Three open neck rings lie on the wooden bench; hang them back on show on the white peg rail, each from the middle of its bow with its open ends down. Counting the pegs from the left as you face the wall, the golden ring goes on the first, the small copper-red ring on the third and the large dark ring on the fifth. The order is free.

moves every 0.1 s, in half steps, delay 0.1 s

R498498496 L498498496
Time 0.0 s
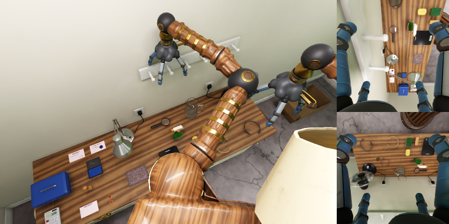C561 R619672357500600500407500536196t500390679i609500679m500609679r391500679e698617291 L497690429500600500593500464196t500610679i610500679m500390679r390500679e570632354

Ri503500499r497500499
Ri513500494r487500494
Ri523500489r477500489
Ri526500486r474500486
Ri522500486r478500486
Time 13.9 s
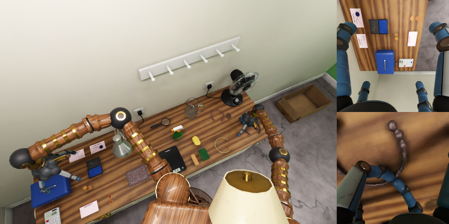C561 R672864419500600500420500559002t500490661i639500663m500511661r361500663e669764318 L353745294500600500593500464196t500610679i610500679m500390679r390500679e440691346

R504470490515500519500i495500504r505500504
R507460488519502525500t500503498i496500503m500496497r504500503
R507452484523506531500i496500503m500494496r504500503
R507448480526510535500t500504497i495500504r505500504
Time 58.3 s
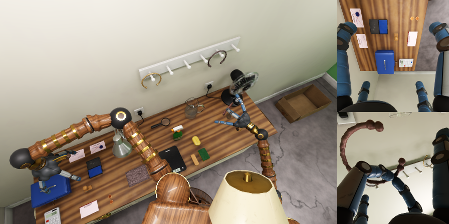C561 R600771409431501573451425455001t500490663i623500675m500511662r384500677e671821269 L353745294500600500593500464196t500610679i610500679m500390679r390500679e440691347

R418430508527512473500
R415434510525514471500
R415434512523514471500
R415434512523514471500
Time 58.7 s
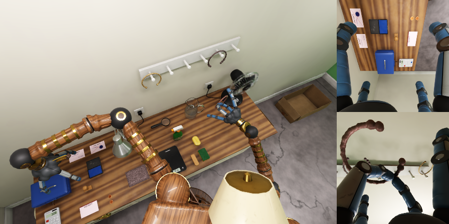C561 R581757413438501579433447448001t500490663i623500675m500511662r384500677e667815282 L353745294500600500593500464196t500610679i610500679m500390679r390500679e440691347

R413436514523514471500t500508493
R413436514523514469500
R413436516523514469500
R413440518521514469500
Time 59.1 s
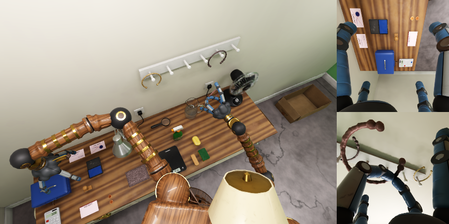C561 R561743417446500584419474448001t500490663i623500675m500511662r384500677e657807298 L353745294500600500593500464196t500610679i610500679m500390679r390500679e440691347

R413442520519514467500
R411442524519514467500
R413444526517514467500
R423452527515514471500
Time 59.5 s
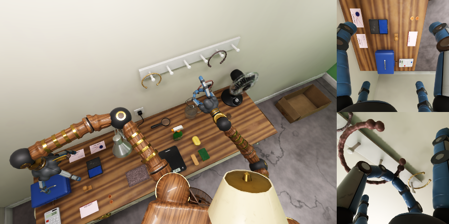C561 R542730423454500589411503454001t500490662i623500675m500511663r384500677e644792314 L353745294500600500593500464196t500610679i610500679m500390679r390500679e440691347

R435458527513512475500
R449470528509508482500
R461478526504504490500
R473486523
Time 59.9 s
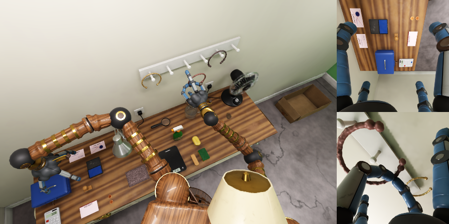C561 R529724429459500591410518460002t500490662i623500675m500511663r384500677e634781323 L353745294500600500593500464196t500610679i610500679m500390679r390500679e440691347

R483490517
R494494508
R500496500
hold
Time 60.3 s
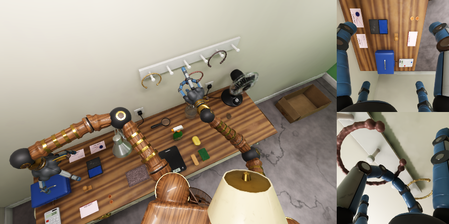C561 R526723432460500592410519460002t500491662i623500675m500512663r384500677e631779324 L353745294500600500593500464196t500610679i610500679m500390679r390500679e440691347

hold
Rm501489492
hold
R504498496
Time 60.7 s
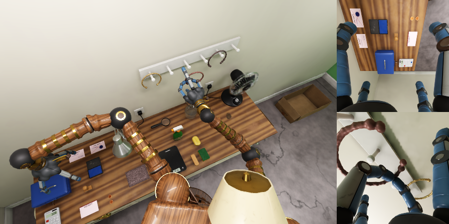C561 R526723432460500592410518460001t500491662i623500675m500512663r384500677e631779324 L353745294500600500593500464196t500610679i610500679m500390679r390500679e440691347

hold
Rt500506495m501488490
hold
hold
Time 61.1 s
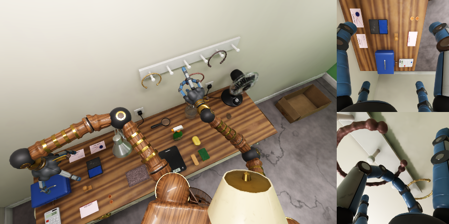C561 R527723432460500592410518460002t500491662i623500675m500512663r384500677e632779324 L353745294500600500593500464196t500610679i610500679m500390679r390500679e440691347

R498496510500496496500
R491494524500490494500
R489490534500488494500
R486490537498486492500
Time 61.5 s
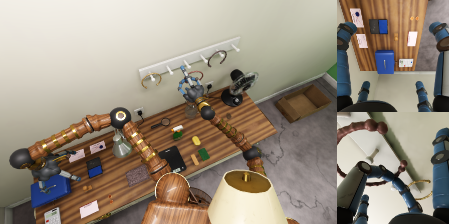C561 R524722437455501589413521456002t500491662i623500675m500512663r384500677e632774326 L353745294500600500593500464196t500610679i610500679m500390679r390500679e440691347

R486490537498484492500
R486490537500484494500
R488490540500484494500
R486490539498484492500t500506496m502487489
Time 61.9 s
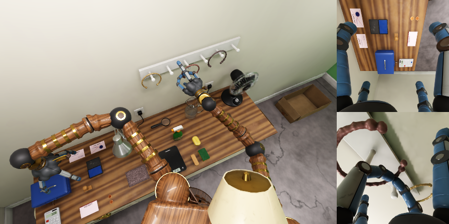C561 R520721447445505583420525445002t500491662i623500675m500512663r384500677e634763330 L353745294500600500593500464196t500610679i610500679m500390679r390500679e440691347

R486494537498488494500
R483498533
R479500533500496498500
R475504531
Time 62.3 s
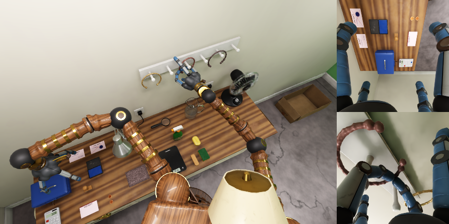C561 R515721456440507580424526440001t500491662i623500675m500511663r384500677e630753332 L353745294500600500593500464196t500610679i610500679m500390679r390500679e440691347

R481506529
R483508525
R487508523
R485510519t500506495m499488491
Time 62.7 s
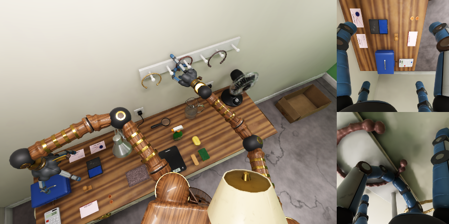C561 R512723461440506580424527441001t500492661i623500675m501512663r384500677e624750333 L353745294500600500593500464196t500610679i610500679m500390679r390500679e440691347

R487518523
R487524523
R485526523
hold
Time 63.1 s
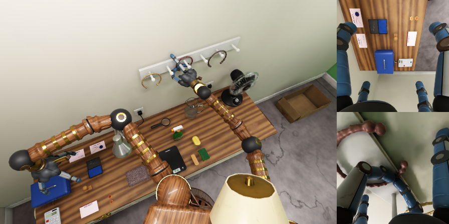C561 R512723462442505581423527443000t500493660i623500675m500513662r384500677e621750333 L353744293500600500593500464196t500610679i610500679m500390679r390500679e440691347

hold
hold
R496516504
R507510486
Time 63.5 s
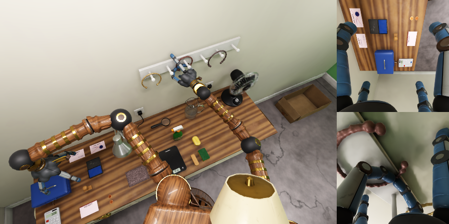C561 R512724462442505581423527443001t500493660i623500675m500513662r384500677e621751333 L353745293500600500593500464196t500610679i610500679m500390679r390500679e440692347

R511504472
R514500461
R516498461
R513504471
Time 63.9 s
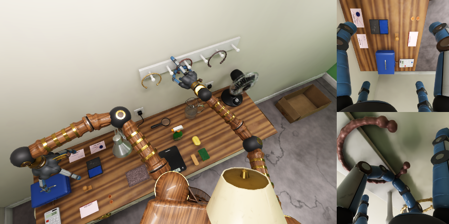C561 R514726457440507580424527441002t500491662i623500675m499512663r384500677e628756332 L353745295500600500593500464196t500610679i610500679m500390679r390500679e440691347

R505508484
R496512494
R496510500t500507494m502489492
R496504502
